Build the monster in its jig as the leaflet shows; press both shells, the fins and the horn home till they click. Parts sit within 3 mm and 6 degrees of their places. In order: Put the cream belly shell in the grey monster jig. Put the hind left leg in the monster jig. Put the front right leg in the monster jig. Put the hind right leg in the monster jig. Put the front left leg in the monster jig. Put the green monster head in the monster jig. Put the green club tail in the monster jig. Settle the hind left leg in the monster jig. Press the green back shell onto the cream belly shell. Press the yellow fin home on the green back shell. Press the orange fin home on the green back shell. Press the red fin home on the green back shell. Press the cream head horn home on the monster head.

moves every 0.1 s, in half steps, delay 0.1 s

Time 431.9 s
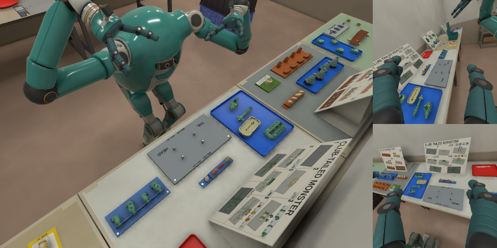C552 R470595387580550467452518414126t500425646i512574647m488574647e387622375 L544616450460513409415531542126t500575645i512426647m488426647e585675530

hold
B500499500
B502495499
B504489498
B505484497
B507479497
B508475496
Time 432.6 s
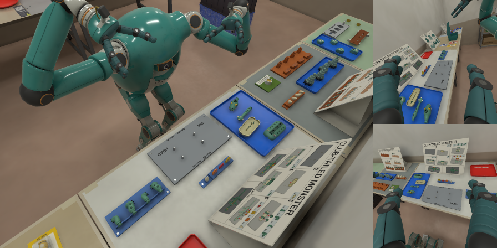C552 R467595383579550466452518414126t500425646i512574647m488574647e385622372 L542616446460513409415531542126t500575645i512426647m488426647e584675525

B509471495
B510468495
B511465494
B512464494
B512464494
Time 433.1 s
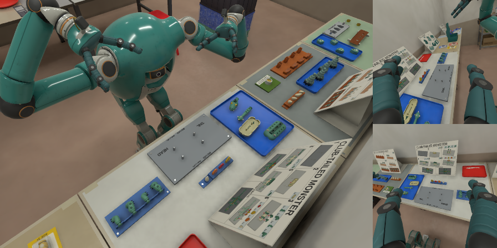C552 R457595368579550465450518415126t500425646i512574647m488574647e375622358 L533616429458513410416531544126t500575645i512426647m488426647e576675508

B512464494
B511464494
B511466494
B510468495
B509472495
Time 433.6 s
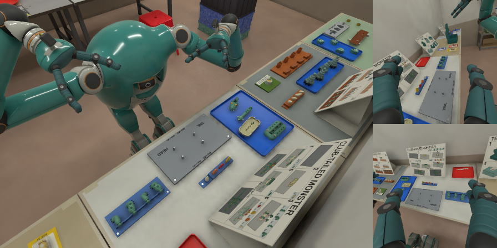C552 R444595348578550463448518417126t500425646i512574647m488574647e360622339 L521616407456513411417531546126t500575645i512426647m488426647e566675483

B508475496
B507479497
B505484497
B503490498
B502495499
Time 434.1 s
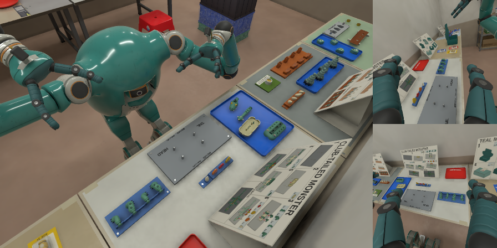C552 R436595337577550462447519417126t500425646i512574647m488574647e353622331 L514616395455513412418531547126t500575645i512426647m488426647e561675472

hold
hold
hold
hold
hold
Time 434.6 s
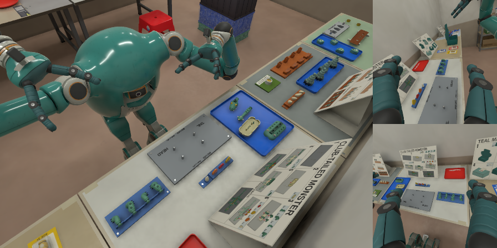C552 R436595337577550462447518417126t500425646i512574647m488574647e353622330 L514616395455513412418531547126t500575645i512426647m488426647e561675472

L503500499t500499500i500501500m500501500
L512500499508500497500t500491500i500509500m500509500
L522502499516500494500t500488500i500512500m500512500
L538504499522500490500t500489500i500511500m500511500
L553506500527500488500t500492500i500511500m500511500
L563510497533500486500t500493500i500511500m500511500
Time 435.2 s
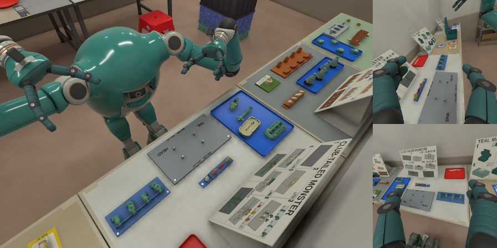C552 R436595337577550462447518417126t500425646i512574647m488574647e353622330 L519616394455524414419530550109t500564646i512438647m488438647e563669473

L565514496533500484500t500494500i500511500m500511500
L568518495533500484500t500494500i500511500m500511500
L570522496533500484500t500494500i500510500m500510500
L570528496533498484500t500493500i500504500m500504500
L568532495533498484500t500492500i500504500m500504500
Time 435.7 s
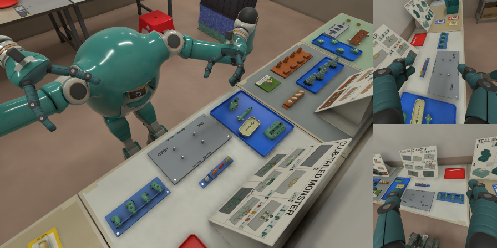C552 R436595337577550462447518417126t500425646i512574647m488574647e353622330 L538622394461557428423523560082t500553646i512455647m488455647e568651475

L568538495535498485500t500497500i500501500m500501500e506448507
L568544495533498484500t500494500i500509499m500509499e504440515
L568552495533498484500t500499500i500501500m500501500e502448510
L568560495533498484500t500496500e500456504
L566570495531498485500e499468502
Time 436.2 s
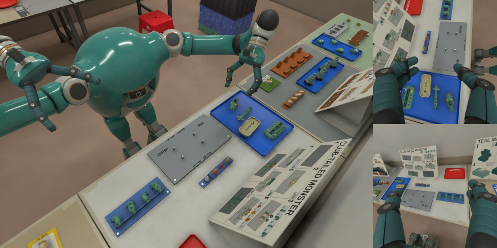C552 R436594337577550462447518417126t500425646i512574647m488574647e353622330 L557635393471582451425513565070t500546646i512459647m488459647e569637476

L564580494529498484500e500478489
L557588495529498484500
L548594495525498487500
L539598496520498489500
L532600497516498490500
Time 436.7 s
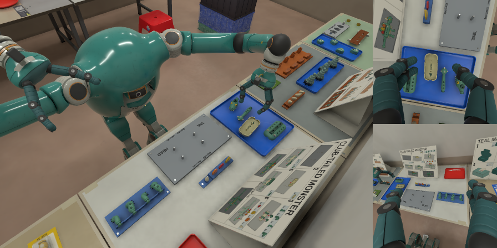C552 R436595337577550462447518417126t500425646i512574647m488574647e353622330 L572656392481594472426505567070t500544646i512457647m488457647e569637473

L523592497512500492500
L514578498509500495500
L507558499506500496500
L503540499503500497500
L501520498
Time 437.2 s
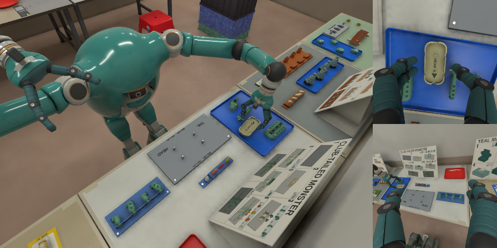C552 R436595337577550462447518417126t500425646i512574647m488574647e353622330 L578679392487598483426502567070t500544646i512457647m488457647e569644472

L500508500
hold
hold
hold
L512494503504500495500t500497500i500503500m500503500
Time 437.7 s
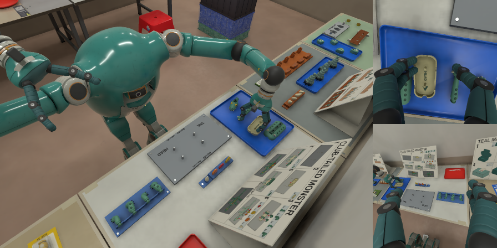C552 R436595337577550462447518417126t500425646i512574647m488574647e353622330 L578682392488598483426502567070t500544646i512457647m488457647e569645472

L526492505511500490500t500492499i500506499m500506499
L536492507515500485500t500498500i500503500m500503500
L542494510518500484500t500490498i500508499m500508499
L536496507515500487500t500502500i500499500m500499500
L523498504509500489500e500482491
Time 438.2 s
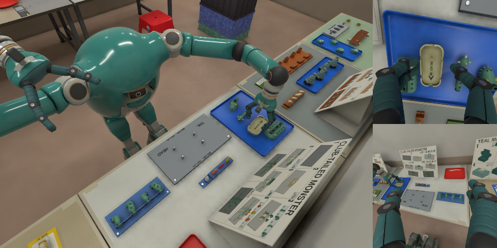C552 R436595337577550462447518417126t500425646i512574647m488574647e353622330 L585680394497600494426502567060t500539646i512462646m488462646e569642468

L512500503505500494500
Lt500502500
hold
hold
L497512501
L497522501
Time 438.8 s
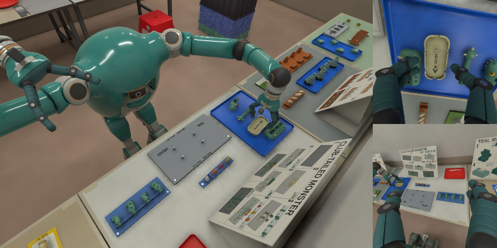C552 R436595337577550462447518417126t500425646i512574647m488574647e353622330 L588680395502600498426503567063t500541645i512461646m488461646e569640466

L499526502502500501500
L500524500
L500520500
L500518500
hold
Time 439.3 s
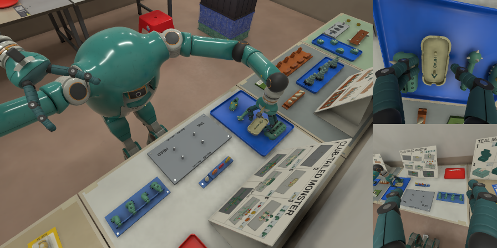C552 R436595337577550462447518417126t500425646i512574647m488574647e353622330 L588686395502600499426502568063t500541645i512461646m488461646e569643467

hold
hold
Lt500495500i500505500m500505500
hold
L500502500t500495500
Lt500495500i500505500m500505500
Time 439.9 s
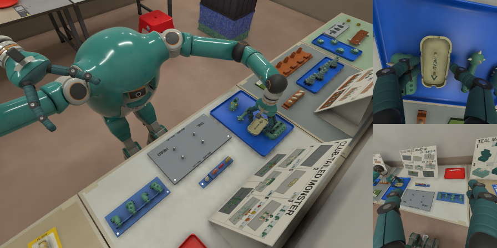C552 R436595337577550462447518417126t500425646i512574647m488574647e353622330 L588687395502600499426502568057t500538645i512463646m488464646e569643467

Lt500499500i500505500m500500501
Lt500499500i500501500
L500500500t500485497i500510498m500511498
Lt500471491i500521495m500523494
Lt500462485i500529492m500530491
Li500529491
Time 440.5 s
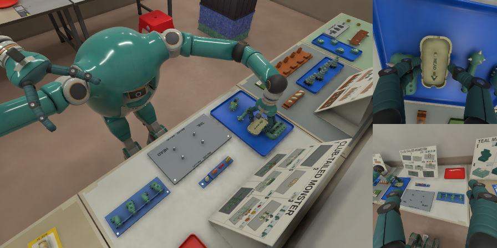C552 R436595337577550462447518417126t500425646i512574647m488574647e353622330 L588688395502600499426502568050t500534645i512466646m488466647e569643467

L500494500t500463485i500531491m500531491
L500484500
L496472498500494500500
L488466497500482500500
L475464491500468500500e500472496
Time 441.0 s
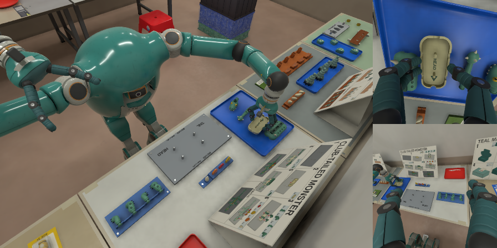C552 R436595337577550462447518417126t500425646i512574647m488574647e353622330 L587683395502600499422502563049t500533645i512467646m488467647e569641466

L461466485500452500500e500468491
L451472482500440500500e499468493
L443480481500436500500e498478484
L441482480500436500500e497484481
L439486479499436502500e497478483
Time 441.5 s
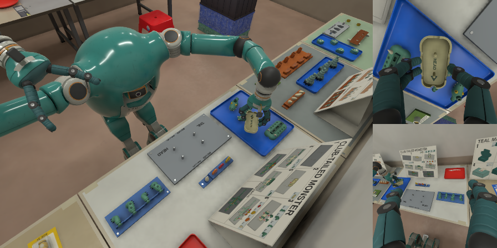C552 R436595337577550462447518417126t500425646i512574647m488574647e353622330 L574675390503600500401503515049t500533645i512467646m488467647e568634463

L440488477499434502500e496484479
L440490477500434500500e495490472
L439494479502434501500e494492469
L440492477500434500500e494480475
L437498478500434500500e493480473
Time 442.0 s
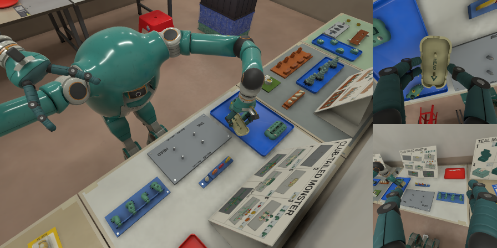C552 R436595337577550462447518417126t500425646i512574647m488574647e353622330 L557673384502600501411502455049t500533645i512467646m488467647e567630456

L437496478500434500500
L437496478499434502500
L438498477499434502500
L438500477500434500500
L438502477500434500500
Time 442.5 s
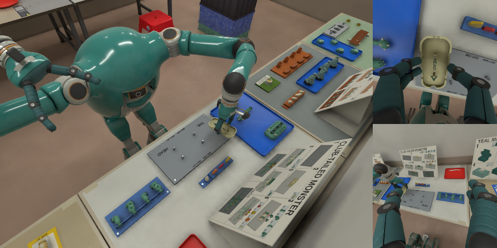C552 R436595337577550462447518417126t500425646i512574647m488574647e353622330 L542673379501600502447502415049t500533645i512467646m488467647e565628448

L440502477500434500500
L439504479500436500500
L439504479500434500500
L439504479500434500500
L442506478500434500500
